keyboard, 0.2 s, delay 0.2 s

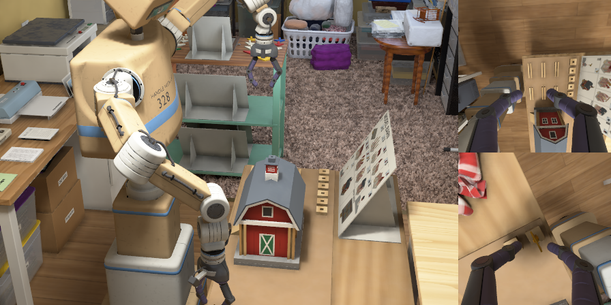R -56 1104 1286, -2 100 2, -78 -3 62, 42, tips 0 -29 145, 0 29 146. L 108 822 2096, 0 100 0, 99 0 -17, 40, tips 0 28 146, 0 -28 146. Base. Camera 1181, -1 46 89, 100 1 0

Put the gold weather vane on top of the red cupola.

R> w1 L> x1
